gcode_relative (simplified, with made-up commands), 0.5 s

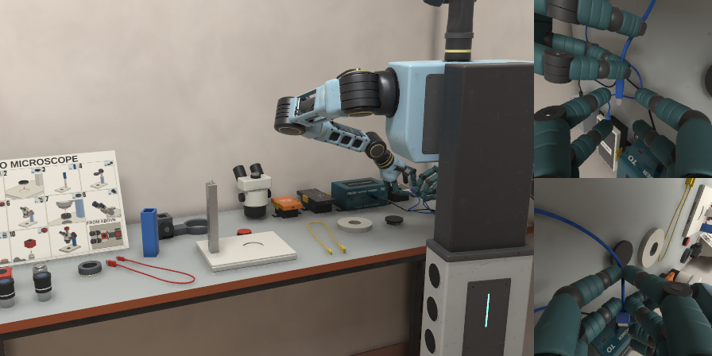R 403 -102 96, 2 76 -65, -22 64 74, 0, tips 18 -8 132, 19 7 133, -19 8 132, -19 -9 131. L 455 -66 109, 29 -65 -71, -22 67 -71, 22, tips 19 19 131, 19 -19 131, -19 -18 131, -19 18 131. Base. Camera -1223 687 607, 95 -17 -25, -17 -98 -1

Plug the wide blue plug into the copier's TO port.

T1 G91 G1 X7.3 Y3.2 Z-1.9 A-3.1 B-0.7 C-0.5 S0.0
T2 G91 G1 X-36.2 Y47.5 Z24.7 A12.7 B-0.3 C2.9 S21.8
